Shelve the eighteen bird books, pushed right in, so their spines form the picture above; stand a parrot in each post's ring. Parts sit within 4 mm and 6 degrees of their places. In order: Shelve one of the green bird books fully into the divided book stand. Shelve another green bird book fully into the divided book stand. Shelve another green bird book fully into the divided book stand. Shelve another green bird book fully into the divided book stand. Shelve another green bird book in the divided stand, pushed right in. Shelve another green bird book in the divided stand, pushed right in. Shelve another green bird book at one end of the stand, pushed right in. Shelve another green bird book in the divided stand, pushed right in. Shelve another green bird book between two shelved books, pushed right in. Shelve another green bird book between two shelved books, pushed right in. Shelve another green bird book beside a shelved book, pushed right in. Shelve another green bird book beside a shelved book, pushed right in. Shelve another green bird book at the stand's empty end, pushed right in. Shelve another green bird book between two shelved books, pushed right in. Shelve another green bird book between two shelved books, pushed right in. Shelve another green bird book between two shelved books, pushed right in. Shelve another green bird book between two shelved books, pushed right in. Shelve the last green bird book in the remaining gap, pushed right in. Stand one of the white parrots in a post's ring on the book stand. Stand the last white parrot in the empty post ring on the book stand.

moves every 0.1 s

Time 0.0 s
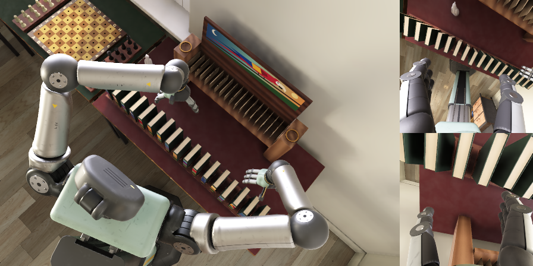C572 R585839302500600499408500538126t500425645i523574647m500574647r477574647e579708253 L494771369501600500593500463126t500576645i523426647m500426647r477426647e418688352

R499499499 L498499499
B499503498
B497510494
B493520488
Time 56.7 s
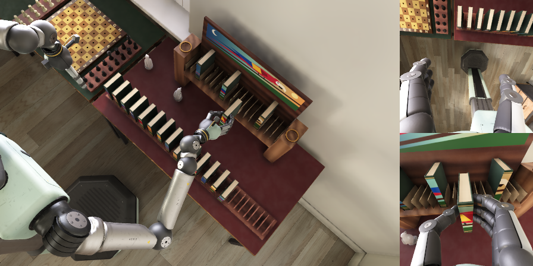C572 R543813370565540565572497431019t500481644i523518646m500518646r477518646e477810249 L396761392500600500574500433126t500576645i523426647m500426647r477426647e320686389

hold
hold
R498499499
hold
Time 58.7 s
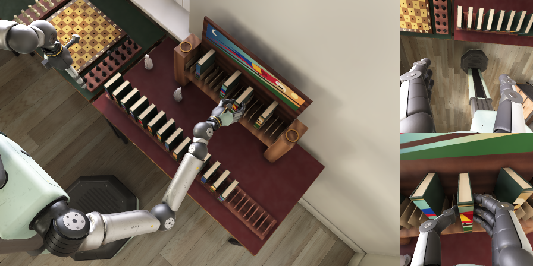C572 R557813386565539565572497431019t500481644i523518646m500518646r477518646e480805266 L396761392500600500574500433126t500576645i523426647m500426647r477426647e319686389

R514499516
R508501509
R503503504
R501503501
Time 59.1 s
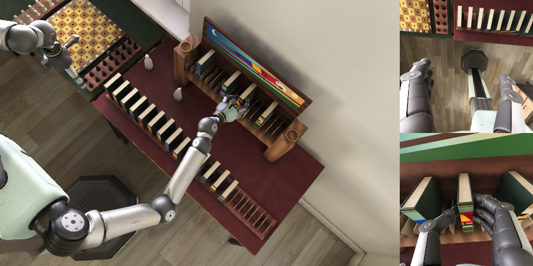C572 R561814390565538566572497431019t500481644i523518646m500518646r477518646e480803272 L395761392501600500574499433126t500576645i523426647m500426647r477426647e319686389

R500503500
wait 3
Rt500517493i500489496m500489496r500491497
Rt500506498i500496499m500496499r500497499
Rt500499500i500501500m500501500r500501500
hold
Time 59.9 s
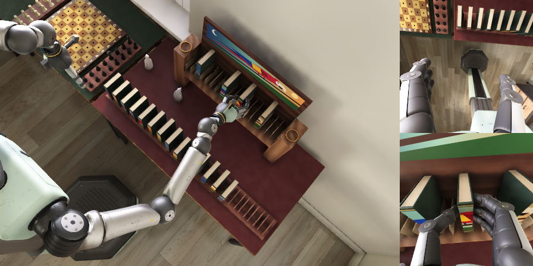C572 R561814390565538566572497431021t500479644i523519646m500519647r477519646e480803273 L395761392501600500574499433126t500576645i523426647m500426647r477426647e320686389

Ri500501500m500501500r500501500
Rt500499500i500501500m500501500r500501500
Rt500497500i500503500m500503500r500503500
Rt500496500i500503500m500503500r500503500
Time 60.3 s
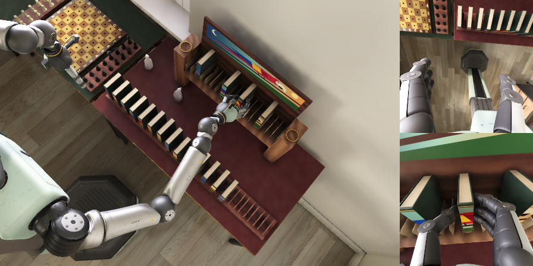C572 R561815390565538566572497431025t500478645i523521647m500521647r477521646e480803273 L396761392500600500574500433126t500576645i523426647m500426647r477426647e319686389

Rt500497500
Rt500499500m500502500
R497499497t500499500i500501500r500501500
R489498488
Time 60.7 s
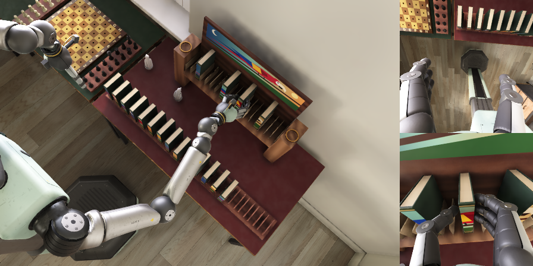C572 R560815390565538566572497431030t500475645i523523647m500523647r477523646e480803272 L395761392500600500574499433126t500576645i523426647m500426647r477426647e319686389

R480498476r500501500
R474499465e497513462
R474500458e496511456
R478505454500499501500e495509453
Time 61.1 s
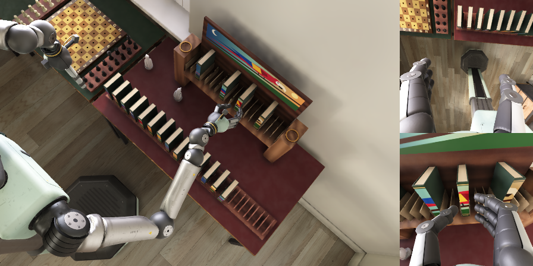C572 R551815376565538565572497430031t500475645i523524647m500524647r477524646e478809256 L395761392501600500574499433126t500576645i523426647m500426647r477426647e319686389

R483509452e494505452
R487510452e493501452
R488510452500500501500e492497452
R487510453e491493452
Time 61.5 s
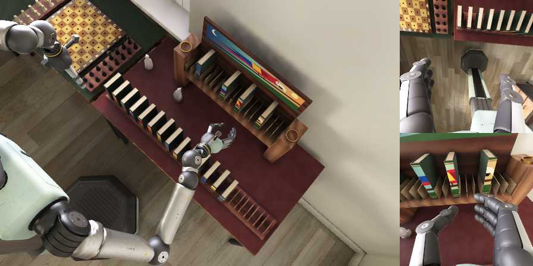C572 R544820355564539566572498431031t500475645i523524647m500524647r477524646e475810234 L396761392500600500574499433126t500576645i523426647m500426647r477426647e320686389

R487510452500499501500
R487510451
R486510451
R486510452499500501500e489474453
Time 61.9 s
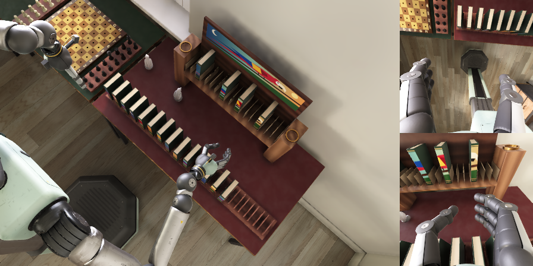C572 R538824334563540567573499432031t500475645i523524647m500524647r477524646e469803211 L396761392500600500574499433126t500576645i523426647m500426647r477426647e320686389

R487510452
R486511453500499501500e478480460
R486512454500499501500e468493466
R489516452
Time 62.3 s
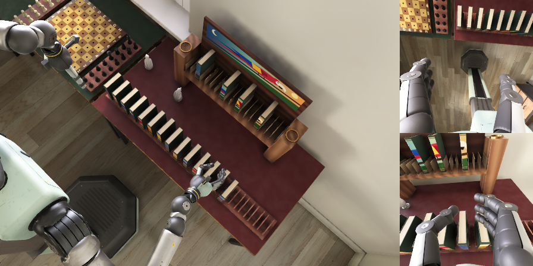C572 R533829316561541567574500433031t500475645i523524647m500524647r477524646e459794192 L396761392500600500574499433126t500576645i523426647m500426647r477426647e320686389

R493520454499500500500
R498526457
R503531461
R507536464e484502493
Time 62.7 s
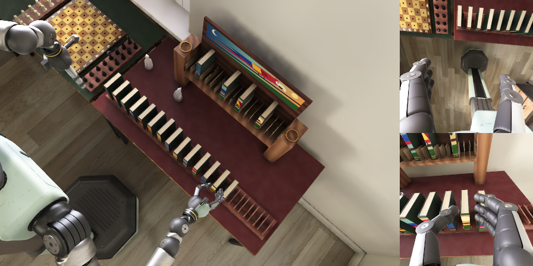C572 R531838296561542567574500433031t500475645i523524647m500524647r477524646e446793184 L395761392501600500574499433126t500576645i523426647m500426647r477426647e320686389

R510537469
R511533477
R511528485
R507516494
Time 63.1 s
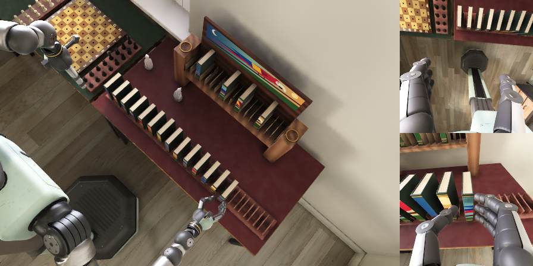C572 R537855283561542567574500433031t500475645i523524647m500524647r477524646e443796184 L396761392500600500574500433126t500576645i523426647m500426647r477426647e320686389

R503505500
R500499502
hold
hold
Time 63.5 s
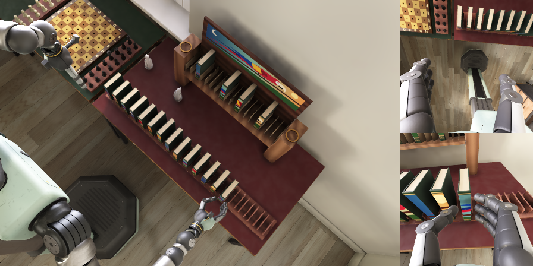C572 R538857284561542567574500433031t500475645i523524647m500524647r477524646e444797185 L396761392500600500574500433126t500576645i523426647m500426647r477426647e320686389

hold
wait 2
R499498501
hold
hold
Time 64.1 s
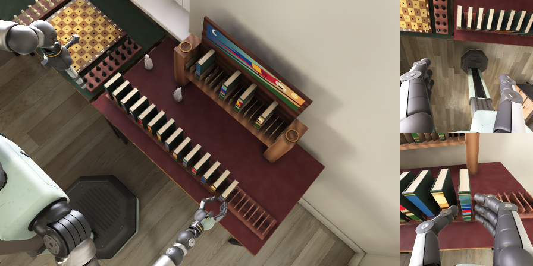C572 R538857284561542567574500433031t500475645i523524647m500524647r477524646e444797185 L396761392500600500574500433126t500576645i523426647m500426647r477426647e320686389

R498499500
hold
R500499501
R506501507
R512503513e515506512
R516503517
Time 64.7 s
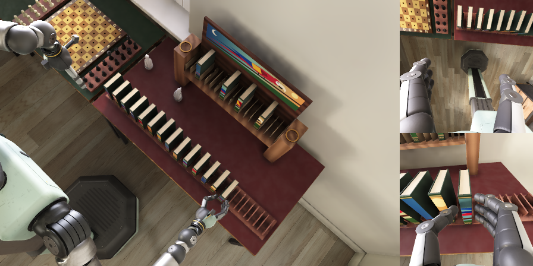C572 R541858287561542567574500433031t500475645i523524647m500524647r477524646e447799188 L396761392500600500574500433126t500576645i523426647m500426647r477426647e320686389

R516502518
R509500511
R502498504
hold
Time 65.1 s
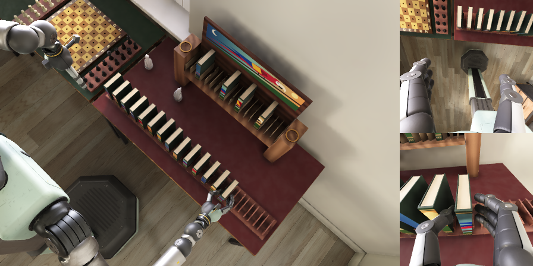C572 R546859292561542567574500433031t500475645i523524647m500524647r477524646e451801192 L396761392500600500574500433126t500576645i523426647m500426647r477426647e320686389

hold
hold
hold
Rt500503500i500496500m500496500r500497500
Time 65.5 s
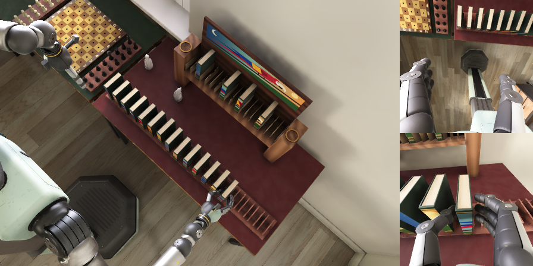C572 R545858292561542567574500433031t500475645i523524647m500524647r477524646e451801192 L396761392500600500574500433126t500576645i523426647m500426647r477426647e320686389

Rt500504500i500495500m500495500r500495500
Rt500504500i500495500m500495500
Rt500504500i500495500m500494500r500495500
Rt500499500i500495500m500494500r500495500
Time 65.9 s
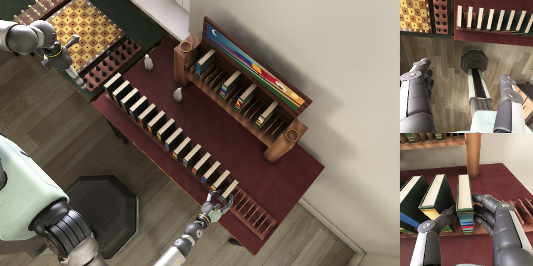C572 R545858292561542567574500433023t500478645i523519647m500519647r477519646e451801192 L396761392500600500574500433126t500576645i523426647m500426647r477426647e320686389

Rt500499500i500499500m500499500r500495500
R499499500t500506498i500498499m500497499r500499499
Rt500517494i500494497m500494497r500496498
Rt500525489i500489495m500489495r500491496
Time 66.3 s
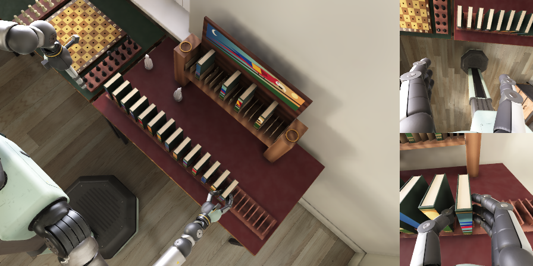C572 R546859292561542567574500433021t500478644i523517646m500517647r477517646e451801192 L396761392500600500574500433126t500576645i523426647m500426647r477426647e320686389

Rt500525489i500488496m500487495r500489496
R499490500i500487496r500488496
R499473501
R500456503i500487495e508479490
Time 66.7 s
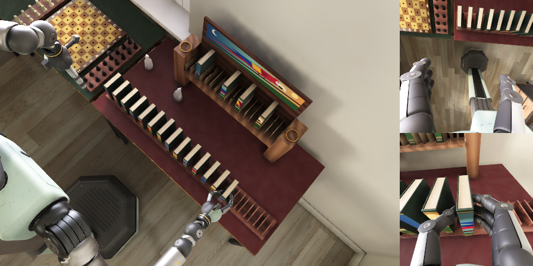C572 R546854292561542567574500432019t500480644i523517647m500517646r477517646e452799191 L396761392500600500574500433126t500576645i523426647m500426647r477426647e320686389

R502449505e511476491
R505445508501501499500e512480495
R507445511500501498500e514482498
R505448517500501498500e518484503
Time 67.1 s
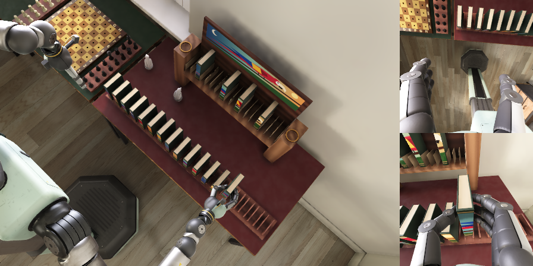C572 R548831295562542566573499432019t500480644i523517647m500517647r477517646e457790188 L396761392500600500574500433126t500576645i523426647m500426647r477426647e320686389

R500453526501501498500e521486508
R492462535501501498500e520497515
R483477542e514519524
R477487547e512530531
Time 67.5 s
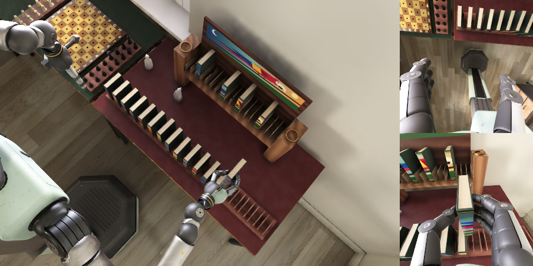C572 R546816310564540565572498431019t500480644i523517646m500517647r477517646e464790194 L396761392500600500574500433126t500576645i523426647m500426647r477426647e320686389

R475493549e514527534
R474495549e513524536
R475496547e510525539
R474497549e507528544
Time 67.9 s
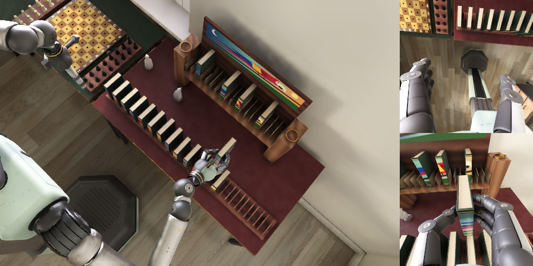C572 R536815331564540565572497431019t500480644i523517646m500517647r477517646e469801209 L396761392500600500574500433126t500576645i523426647m500426647r477426647e320686389

R474496550e505528547
R474495549e503524548
R474496548e502520547
R474497549e502516548
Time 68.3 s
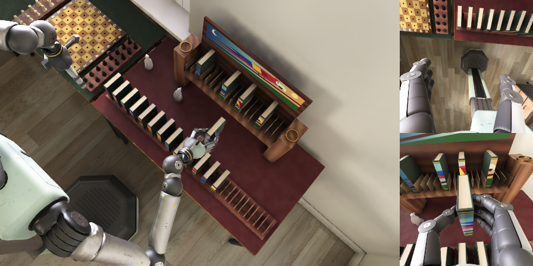C572 R525814354564540565572497431019t500480644i523517646m500517647r477517646e471812230 L396761392500600500574500433126t500576645i523426647m500426647r477426647e320686389

R475497547e503509547
R475496547e505503547
R475496548e506499548
R477497545e505496546
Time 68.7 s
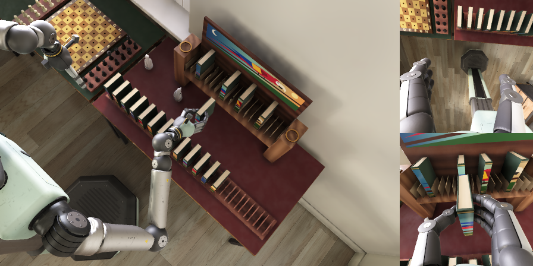C572 R515813375564540565572497431019t500480644i523517647m500517647r477517646e473814250 L396761392500600500574500433126t500576645i523426647m500426647r477426647e320686389

R480497540e504494542
R488497533e501494536
R500497526e498497529
R508498520501500501500e497498522
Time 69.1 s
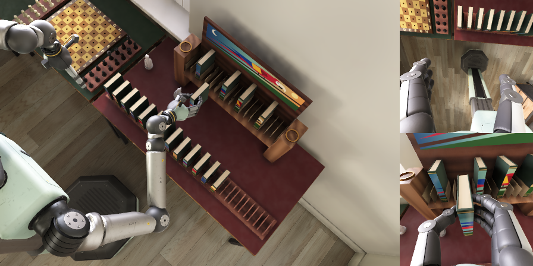C572 R511812391564540565572497431019t500480644i523517646m500517647r477517646e474812266 L395761392501600500574499433126t500576645i523426647m500426647r477426647e319686389

R510499514
R508498509
R506499505
R503498502
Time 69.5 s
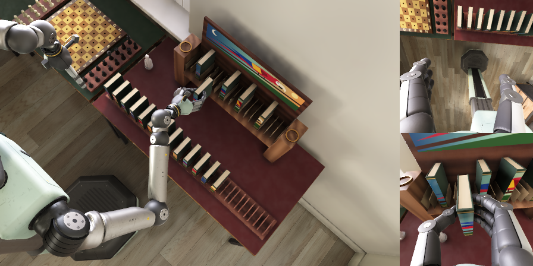C572 R515812396564540565572498431019t500480644i523517646m500517647r477517646e473811271 L396761392500600500574499433126t500576645i523426647m500426647r477426647e319686389

R500498500500500499500
hold
hold
hold
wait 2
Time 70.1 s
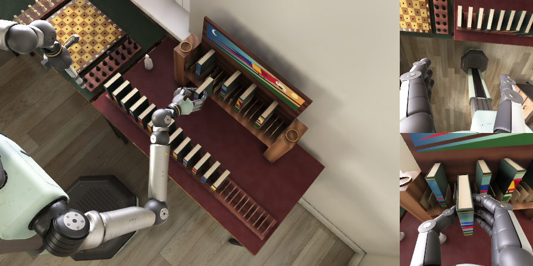C572 R515812397564540565572497431019t500480644i523517646m500517647r477517646e473811271 L395761392501600500574499433126t500576645i523426647m500426647r477426647e319686389

R500498497
hold
hold
hold
R501499501
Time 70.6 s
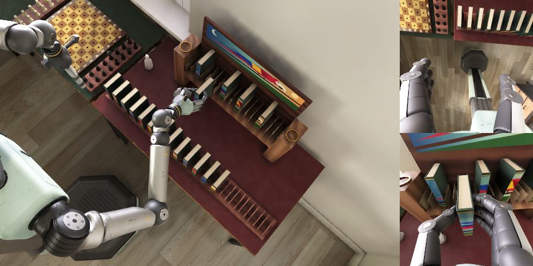C572 R515812396564540565572497431019t500480644i523517647m500517647r477517646e473811270 L395761392500600500574499433126t500576645i523426647m500426647r477426647e319686389

R503499503
R505499506
R506499507t500522491m500486495r500488495
R504498505
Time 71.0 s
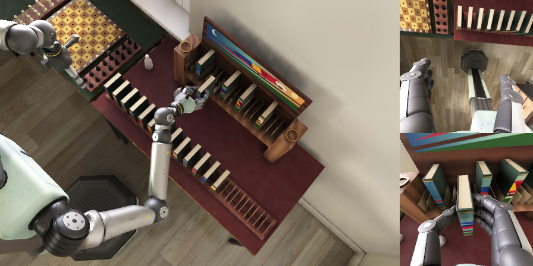C572 R518812399564540565572497431019t500480644i523517646m500517647r477517646e473811273 L395761392500600500574499433126t500576645i523426647m500426647r477426647e319686389

hold
hold
R499498498
R501498500
